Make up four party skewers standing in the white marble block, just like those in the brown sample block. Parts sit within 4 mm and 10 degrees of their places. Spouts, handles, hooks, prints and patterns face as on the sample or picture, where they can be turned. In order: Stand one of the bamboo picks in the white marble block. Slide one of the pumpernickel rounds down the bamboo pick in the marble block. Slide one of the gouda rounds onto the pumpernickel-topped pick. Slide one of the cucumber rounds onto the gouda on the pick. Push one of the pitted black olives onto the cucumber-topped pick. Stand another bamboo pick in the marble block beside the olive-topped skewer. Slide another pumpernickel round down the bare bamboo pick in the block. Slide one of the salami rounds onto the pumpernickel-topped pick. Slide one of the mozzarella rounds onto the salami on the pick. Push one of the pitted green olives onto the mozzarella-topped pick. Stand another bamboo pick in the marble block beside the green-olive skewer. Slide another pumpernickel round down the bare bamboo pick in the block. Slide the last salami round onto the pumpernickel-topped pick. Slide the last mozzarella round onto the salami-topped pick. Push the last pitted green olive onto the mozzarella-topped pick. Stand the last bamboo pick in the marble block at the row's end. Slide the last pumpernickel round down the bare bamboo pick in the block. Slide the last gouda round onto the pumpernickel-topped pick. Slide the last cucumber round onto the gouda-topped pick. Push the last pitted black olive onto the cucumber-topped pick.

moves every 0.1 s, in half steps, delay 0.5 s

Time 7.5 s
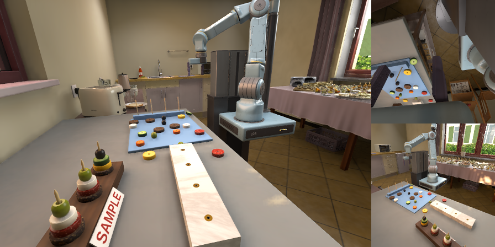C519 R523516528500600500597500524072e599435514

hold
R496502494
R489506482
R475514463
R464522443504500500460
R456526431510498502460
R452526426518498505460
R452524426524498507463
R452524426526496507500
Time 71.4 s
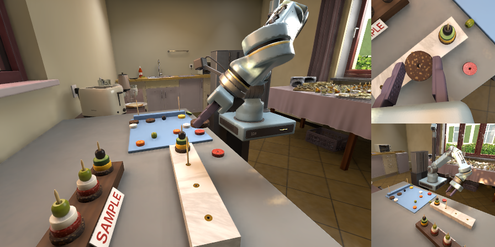C519 R509532349435573519527500596043e582471408

hold
R480500505
R460502509
R456506511
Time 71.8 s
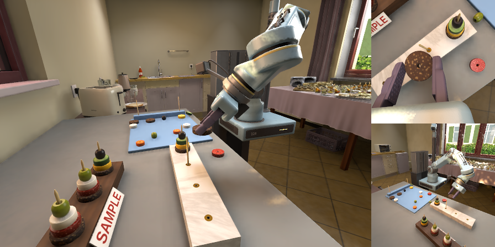C519 R509534346435573518527500596043e582475405

R466510507
R482514503
R494518502
R500518500
R500514500500500500510
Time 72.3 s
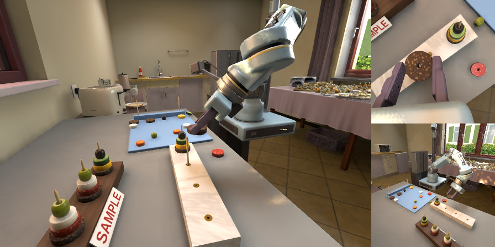C519 R505534347435573518527500596043e579475406

hold
R502502500
hold
R500496500
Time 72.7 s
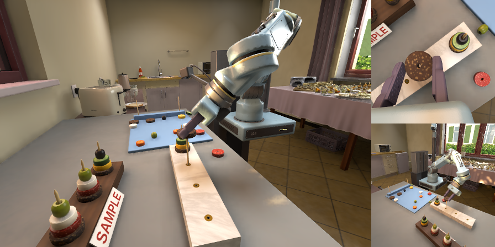C519 R500537348435573518527500596043e576477405

R500480504
R500464504500500500463
R496476488
R491498470
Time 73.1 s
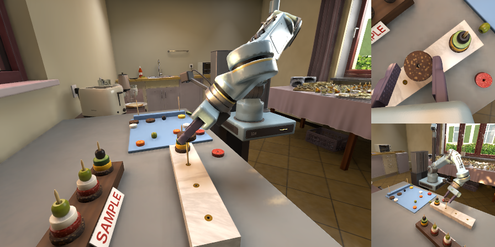C519 R500539348435573518527500596053e576477404

R491508474
hold
hold
R500500500500500500496
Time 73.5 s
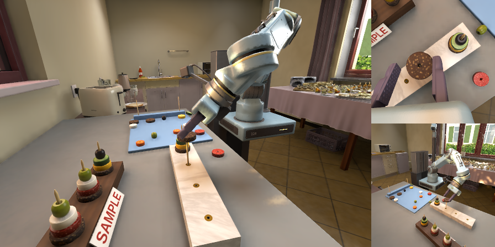C519 R500535349435574518527500596050e576476406

hold
hold
hold
hold
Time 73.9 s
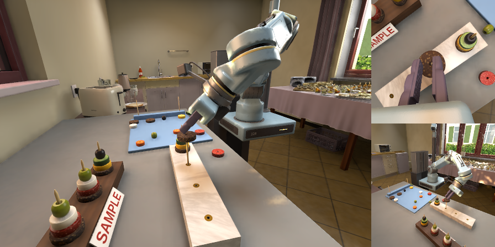C519 R499535344435573518527500596016e574480403

hold
R500510500
R500522502
R500542502
R502560502
R502572502
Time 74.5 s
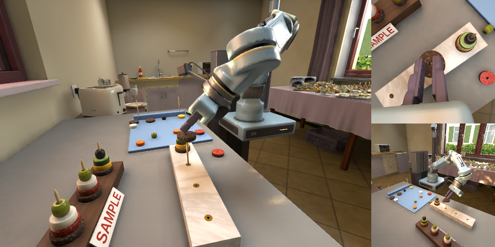C519 R499535344435573518527500596012e574480403

R502572502
R500554502
R500532500
R500514500
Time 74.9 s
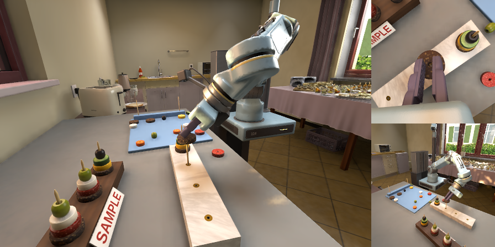C519 R499540345435573518527500596012e574481403

hold
hold
hold
R512494496
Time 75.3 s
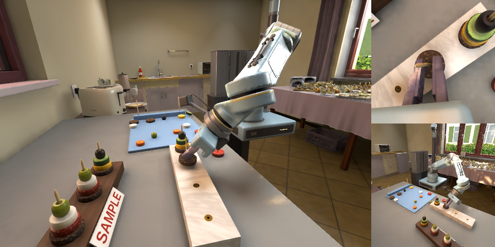C519 R499554345434573518527500596012e574486400

R526484495e524494501
R542478493
R550478500
R555488526500498502500
